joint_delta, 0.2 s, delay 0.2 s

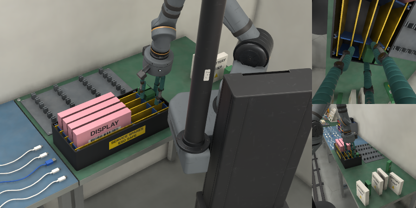R joints 28 -87 36 130 -32 10 91, 384 189 98, 12 6 -99, 8 99 7, 51. Torso joints 827. Base. Camera -936 491 1187, 75 -18 -64, -19 -98 6

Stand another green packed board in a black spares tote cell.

R486514486511510504488511 B500500500
